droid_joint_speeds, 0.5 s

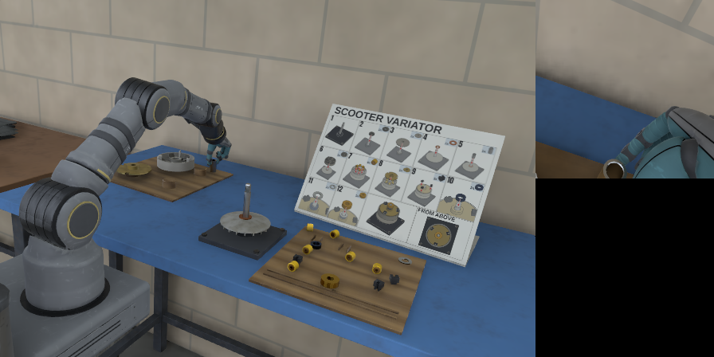R joints 1 44 11 65 -8 29 34, 692 100 39, 11 36 -93, 96 -28 0, 9, tips 13 23 105, 13 52 105, 5 37 63. Torso joints 443. Base. Camera -437 -614 456, 86 40 -32, 45 -89 9

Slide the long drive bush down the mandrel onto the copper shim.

[0.22, -0.31, 0.11, 0.36, 0.09, -0.04, -0.15, 1.00, 0.004, 0.021, -0.006, 0.004, -0.018, -0.007, 0.000, 0.000, -0.007, 0.000, 0.000, 0.000, 0.000]
